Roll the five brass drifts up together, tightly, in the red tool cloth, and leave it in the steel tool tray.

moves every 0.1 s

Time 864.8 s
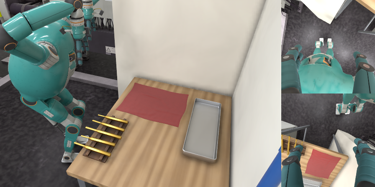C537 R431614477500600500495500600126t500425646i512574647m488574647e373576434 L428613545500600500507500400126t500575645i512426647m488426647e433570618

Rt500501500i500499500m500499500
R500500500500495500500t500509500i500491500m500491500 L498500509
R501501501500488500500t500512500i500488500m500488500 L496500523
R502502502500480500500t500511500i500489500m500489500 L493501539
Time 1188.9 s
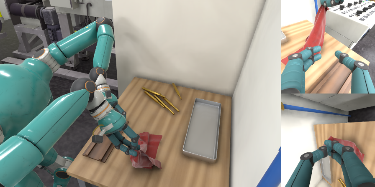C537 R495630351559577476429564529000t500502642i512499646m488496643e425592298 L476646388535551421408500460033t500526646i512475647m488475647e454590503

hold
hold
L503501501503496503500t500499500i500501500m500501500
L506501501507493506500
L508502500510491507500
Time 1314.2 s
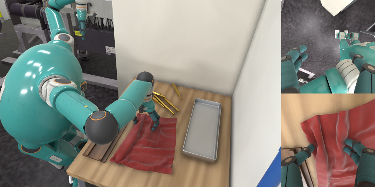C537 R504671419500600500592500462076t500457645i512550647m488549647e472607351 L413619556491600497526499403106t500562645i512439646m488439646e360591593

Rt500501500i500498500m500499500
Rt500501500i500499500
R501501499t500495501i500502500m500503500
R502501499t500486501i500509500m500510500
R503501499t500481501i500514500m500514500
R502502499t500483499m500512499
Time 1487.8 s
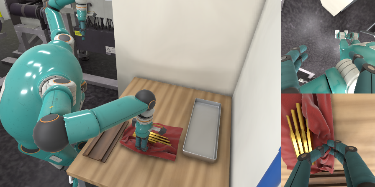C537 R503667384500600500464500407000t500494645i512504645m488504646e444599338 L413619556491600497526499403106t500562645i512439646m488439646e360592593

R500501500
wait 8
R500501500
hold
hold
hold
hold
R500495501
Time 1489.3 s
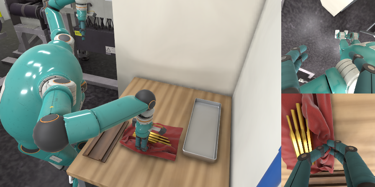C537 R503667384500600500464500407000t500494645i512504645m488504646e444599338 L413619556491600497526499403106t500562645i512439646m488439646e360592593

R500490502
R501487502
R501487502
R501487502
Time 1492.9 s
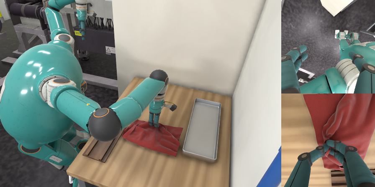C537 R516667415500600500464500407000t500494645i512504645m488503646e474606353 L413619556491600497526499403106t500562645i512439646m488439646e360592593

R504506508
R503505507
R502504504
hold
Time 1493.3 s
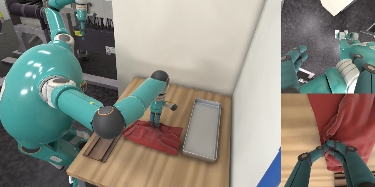C537 R518669418500600500464500407000t500494645i512504645m488503646e476607355 L413619556491600497526499403106t500562645i512439646m488439646e360592593

R500500500
hold
hold
hold
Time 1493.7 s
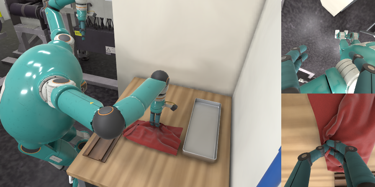C537 R518669418500600500464500407000t500494645i512504645m488503646e476607355 L413619556491600497526499403106t500562645i512439646m488439646e360592593

hold
R498493497497500501500
R496487495494501503500
R495487494492501504500
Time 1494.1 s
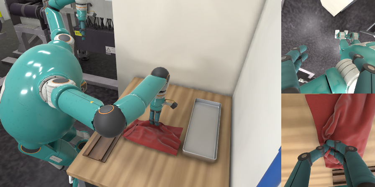C537 R516665416497600494463494407000t500494645i512504645m488503646e477606356 L413619556491600497526499403106t500562645i512439646m488439646e360592593

R494491492491501504500
R494496491490501504500
R493500491491501504500
R494504493492501503500
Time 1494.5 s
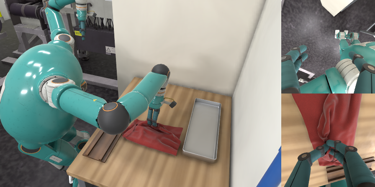C537 R514664412492598482462481409000t500494645i512504645m488503646e480606358 L413619556491600497526499403106t500562645i512439646m488439646e360592593

R496506495492501503500
R498509498494501503500
R500510501496500502500
R501510502497500501500
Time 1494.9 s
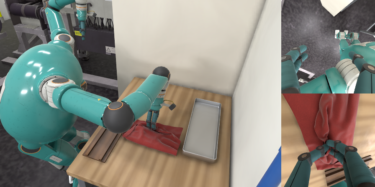C537 R513667411488596473463471412000t500494645i512504645m488503646e483607361 L413619556491600497526499403106t500562645i512439646m488439646e360592593

R501509502497500501500
R499507498
R498504495499500500500
R497502492499500500500
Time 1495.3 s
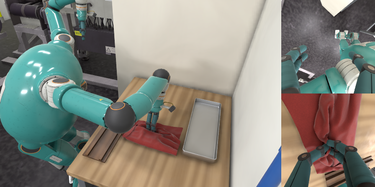C537 R512670410487595470463468413000t500494645i512504645m488502646e484608362 L413619556491600497526499403106t500562645i512439646m488439646e360592593

R496501491
R496501490
R496501490
R496501490
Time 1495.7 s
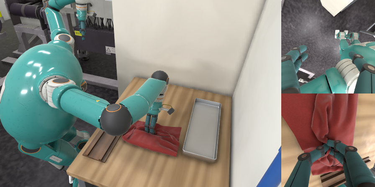C537 R511670406487595470463468413000t500494645i512504645m488502646e481608359 L413619556491600497526499403106t500562645i512439646m488439646e360592593

R496502490
R496502490
R496501490
R496501490i500484492
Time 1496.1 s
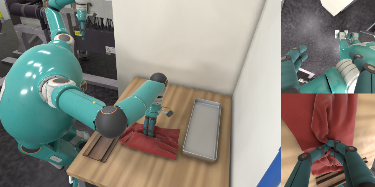C537 R509670402488595470463468413000t500494645i512504645m488502646e478607356 L413619556491600497526499403106t500562645i512439646m488439646e360592593

R497502491
hold
R499501498
hold
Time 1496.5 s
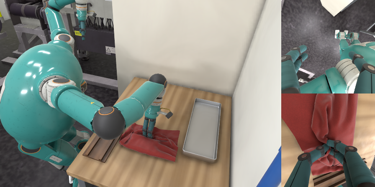C537 R508670401488595470463468413000t500494645i512504645m488502646e476607355 L413619556491600497526499403106t500562645i512439646m488439646e360592593

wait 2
R500501500t500518489i500487494m500487493
Rt500504496i500500498m500501498
R501500501t500486500i500516501m500517501
R501499502t500480501i500520501m500522501
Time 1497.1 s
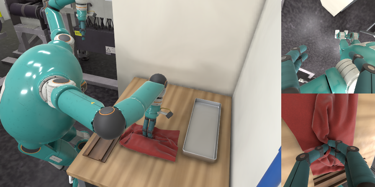C537 R509670401487595470463467413000t500493644i512506644m488505645e477607355 L413619556491600497526499403106t500562645i512439646m488439646e360592593

R501499502t500478502i500523502m500524502
R500497502t500488501i500519501m500521501
R500489502i500514501m500516501
R502481503501500500500i500502500m500508500
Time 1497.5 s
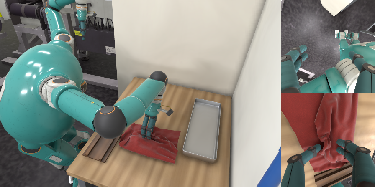C537 R509666402487595470463468413041t500473645i512531646m488531646e477607355 L413619556491600497526499403106t500562645i512439646m488439646e360592593

R503477507505499498500i500496500m500498500
R504478511510499496500t500501500m500494500e491489495
R505484512514499494500m500493500
R505491512516498494500
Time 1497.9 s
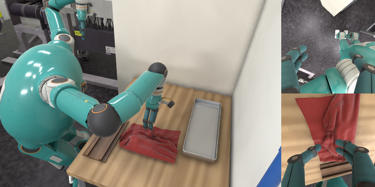C537 R511658407494599486463485408035t500474645i512526646m488526646e474603353 L413619556491600497526499403106t500562645i512439646m488439646e360592593

R504495511514498494500
R504496509512499495500
R502498506
R501500502502500499500
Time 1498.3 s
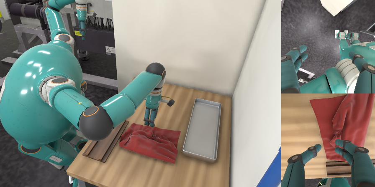C537 R512657411500600500464499407034t500474645i512526646m488525646e469602350 L413619556491600497526499403106t500562645i512439646m488439646e360592593

hold
hold
R496502490495500502500
R492504480490500504500
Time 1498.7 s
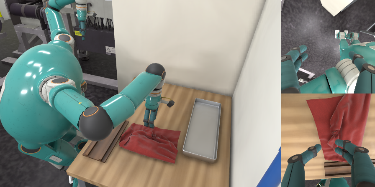C537 R511658408498600495464495407034t500474645i512526646m488525646e469602350 L413619556491600497526499403106t500562645i512439646m488439646e360592593

R490505475487500506500
R489505472485500506500
R489506471484500506500
R489506471485500506500
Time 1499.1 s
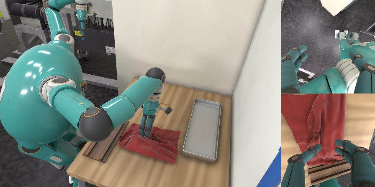C537 R507660396491597476465474410034t500474645i512526646m488525646e469603349 L413619556491600497526499403106t500562645i512439646m488439646e360592593

R491505477488500505500
R494503483491500504500
R497502491494500502500
hold
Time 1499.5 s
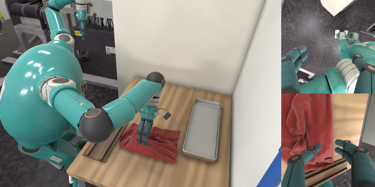C537 R504661388485591462467459415034t500474645i512526646m488525646e469604349 L413619556491600497526499403106t500562645i512439646m488439646e360592593

hold
hold
Rt500513500i500515501m500515501
Rt500522493i500517502m500517502
Rt500523491i500517501m500517501
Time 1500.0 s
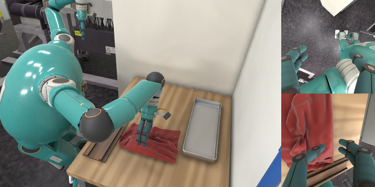C537 R504661388485591462467459415032t500489643i512538648m488537648e469604349 L413619556491600497526499403106t500562645i512439646m488439646e360592593

Rt500522489i500518500m500518500
Rt500518491i500518499m500518499
Rt500515492i500515499m500515499
Rt500511494i500511499m500512499
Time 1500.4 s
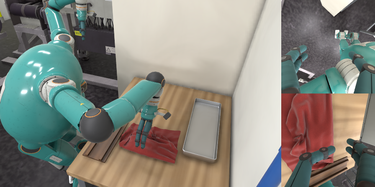C537 R504661388485591462467459415029t500510632i512557647m488556647e469604349 L413619556491600497526499403106t500562645i512439646m488439646e360592593

Ri500508499m500509499
Ri500507500m500507500
Ri500506500m500506500
Ri500505500m500505500
Ri500505500m500506500
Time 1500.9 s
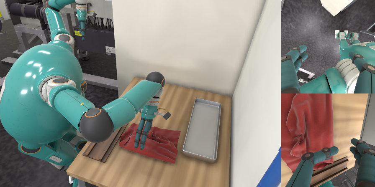C537 R504661388485591462467459415034t500514629i512565647m488565647e469604349 L413619556491600497526499403106t500562645i512439646m488439646e360592593

R500501500i500506499m500506499
R500507499i500506499m500506499
R499514499i500506499m500507499
R499516499i500505499m500506499
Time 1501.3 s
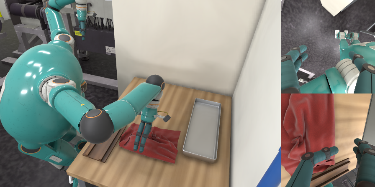C537 R504665388485591462467459415043t500514629i512574646m488575646e469605349 L413619556491600497526499403106t500562645i512439646m488439646e360592593

R500514500t500500499i500505498m500506498
R500513500i500505499
R500513500
R500513500
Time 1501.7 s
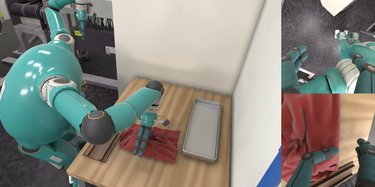C537 R504671388485591462467459415048t500514628i512580644m488579644e470606349 L413619556491600497526499403106t500562645i512439646m488439646e360592593

R500511500
R500506500
hold
hold
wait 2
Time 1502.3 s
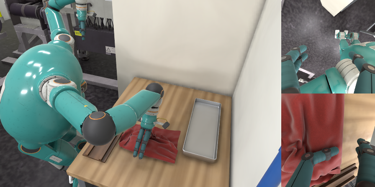C537 R504673388485591462467459415048t500515628i512580645m488579644e470607349 L413619556491600497526499403106t500562645i512439646m488439646e360592593

R500501499
R498501495
R496501490
R495501488
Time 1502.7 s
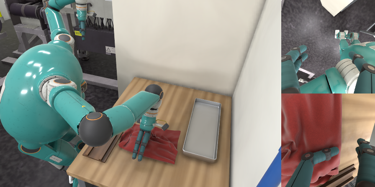C537 R503673385485591462467459415047t500515627i512580645m488579644e468606348 L413619556491600497526499403106t500562645i512439646m488439646e360592593

R495501487
R495501487
R495501487
R495501487
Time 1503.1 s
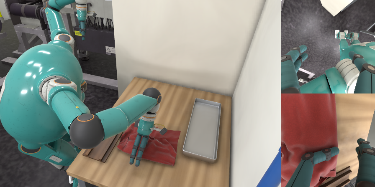C537 R500674380485591462467459415047t500516627i512580645m488579644e463605345 L413619556491600497526499403106t500562645i512439646m488439646e360592593

R495501487
R495501487
R495501488
R497501493
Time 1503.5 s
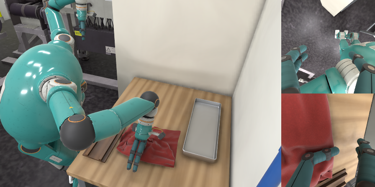C537 R498674375485591462467459415047t500516627i512580645m488579644e458604343 L413619556491600497526499403106t500562645i512439646m488439646e360592593

hold
hold
hold
R500488500
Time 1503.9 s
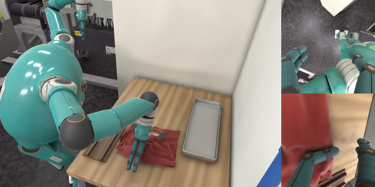C537 R498674374485591462467459415047t500516627i512580645m488579644e457603342 L413619556491600497526499403106t500562645i512439646m488439646e360592593

R500476502
R503471508502500499500
R506474517504500499500
R511484530507500498500
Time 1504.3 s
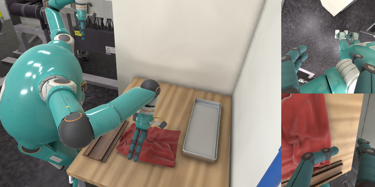C537 R500662380487593466466464413048t500515628i512580645m488579644e458602343 L413619556491600497526499403106t500562645i512439646m488439646e360592593

R515494540509500497500
R517498544510501496500
R517498545510501495500
R517498545510500496500
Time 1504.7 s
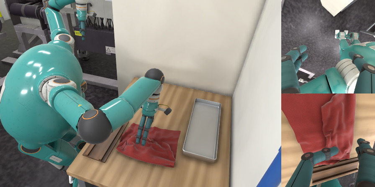C537 R508660400493598481464479409048t500514628i512580645m488579644e468604349 L413619556491600497526500403106t500562645i512439646m488439646e360592593

R517498544511500496500e521500517
R516499544511501496500
R515499542510501496500
R513499534508500496500
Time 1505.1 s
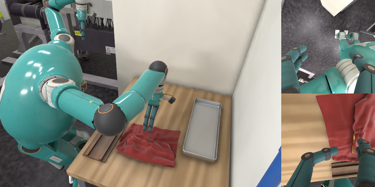C537 R515660419498600496462495407048t500514628i512580645m488579644e477605356 L413619556491600497526499403106t500562645i512439646m488439646e360592593

R510499524506500497500
R505500513
R501500504
R500500500501500500500
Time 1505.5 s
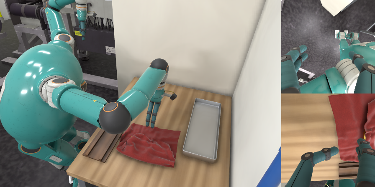C537 R517660424500600500462499407048t500514628i512580645m488579644e480606359 L413619556491600497526499403106t500562645i512439646m488439646e360592593

hold
hold
R499508499
R498517497
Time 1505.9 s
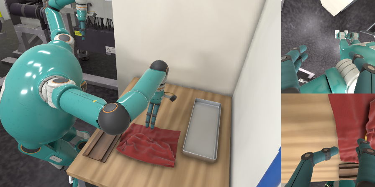C537 R516662424500600500462500407048t500514628i512580645m488579644e480606358 L413619556491600497526499403106t500562645i512439646m488439646e360592593

R498520496
R498519496
R498515497
R499511496
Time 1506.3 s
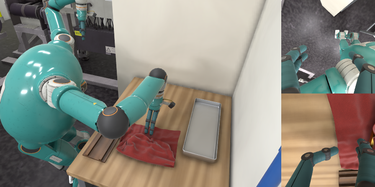C537 R516670422500600500462500407048t500514628i512580645m488579644e479609357 L413619556491600497526499403106t500562645i512439646m488439646e360592593

R498507494
R496503492
R496501491
R496500490
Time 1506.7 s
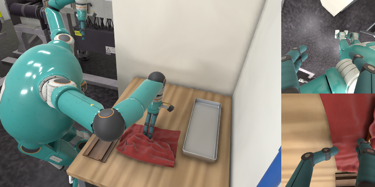C537 R514671419500600500462500407048t500514628i512580645m488579644e476609354 L413619556491600497526499403106t500562645i512439646m488439646e360592593

R496500491
R496500491
R496500491
R497500490i500500499
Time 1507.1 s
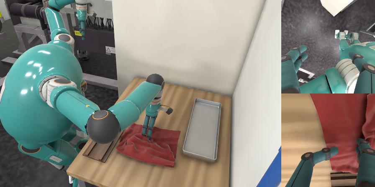C537 R512671415500600500462500407048t500514628i512579645m488579644e473608351 L413619556491600497526499403106t500562645i512439646m488439646e360592593

R497500491i500502498
R497500492i500504496
Ri500501499
Ri500501500
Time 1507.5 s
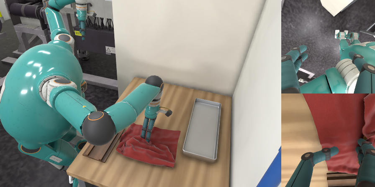C537 R512671412500600500462500407048t500514628i512580643m488579644e470607349 L413619556491600497526499403106t500562645i512439646m488439646e360592593

hold
Ri500499501
hold
Rt500490507i500491503m500492502
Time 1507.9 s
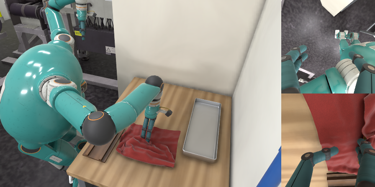C537 R512671412500600500462500407048t500514628i512580644m488579644e470607349 L413619556491600497526499403106t500562645i512439646m488439646e360592593

R501499503t500457517i500483502m500484502
R502496506t500459516i500483502m500484502
R503490507i500487500m500487500
R502483505i500488500m500488500
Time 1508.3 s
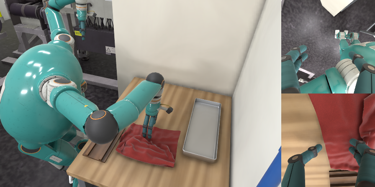C537 R513668414500600500463500407069t500474645i512561646m488561647e472607351 L413619556491600497526499403106t500562645i512439646m488439646e360592593

R501479502i500488500m500488500
R501480498500499500500i500487500m500487500
R501485494500498500500i500487500m500488500
R500490490500497500500i500488500m500488500
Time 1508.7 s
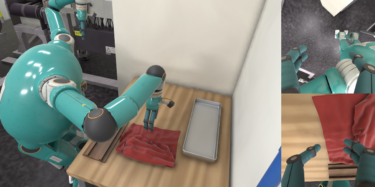C537 R513660413500600500464500407057t500472645i512546646m488546646e471605351 L413619556491600497526499403106t500562645i512439646m488439646e360592593

R500494489500497500500i500488500m500488500
R500497491500498500500i500488500m500488500
R500498494i500488500m500488500
R500499498500499500500t500501500i500499500m500499500
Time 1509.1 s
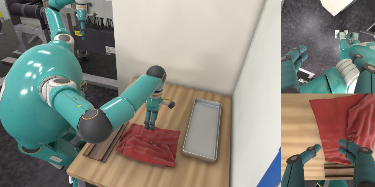C537 R513659409500600500467500406044t500472645i512532646m488533647e468604349 L413619556491600497526499403106t500562645i512439646m488439646e360592593

Rt500508498i500496499m500496499
Rt500499500i500495500m500495500
Rt500498500i500495500m500495500
R500501500t500498501i500496500m500496500
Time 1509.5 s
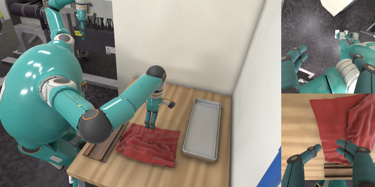C537 R513659409500600500467500405039t500473645i512529646m488529646e468604349 L413619556491600497526499403106t500562645i512439646m488439646e360592593

R501507500t500501500i500496500m500496500
R503514499500498500500t500502500i500496500m500496500
R504517499t500502500i500498500m500498500
R503517500500498500500t500508498i500495499m500495499
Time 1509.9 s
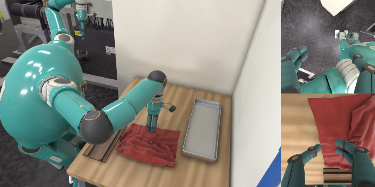C537 R514665409500600500469500405034t500475645i512525646m488526646e469605349 L413619556491600497526499403106t500562645i512439646m488439646e360592593

R502515500t500500501i500500501m500500501
R501513500t500504499i500496499m500496499
R500511499t500497501i500500501m500500501
R500509500
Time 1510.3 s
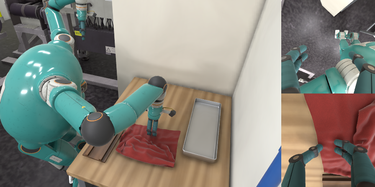C537 R514670409500600500470500404028t500478645i512523646m488523646e470607349 L413619556491600497526499403106t500562645i512439646m488439646e360592593

R500506500t500497501
hold
Ri500501500
hold
Rt500502500i500498500m500497500
R500502499t500504500i500495500m500495500
R499502498t500505500
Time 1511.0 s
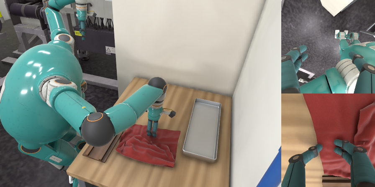C537 R514671409500600500470500404028t500477645i512522647m488522647e470607349 L413619556491600497526499403106t500562645i512439646m488439646e360592593

R499502497i500495500m500495500
R499502498t500504500i500495500m500495500
R499502498t500504500i500495500m500495500
R499503498t500504500i500495500m500495500
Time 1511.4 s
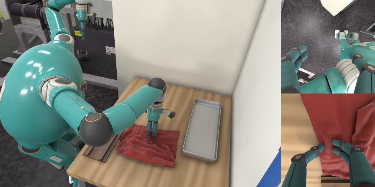C537 R514671408500600500470500405018t500482645i512517647m488517647e469607348 L413619556491600497526499403106t500562645i512439646m488439646e360592593

R499503498t500504500i500495500m500495500
R499502498t500504500i500495500m500495500
R499502498t500504500i500495500m500495500
R499503498t500504500i500495500m500495500
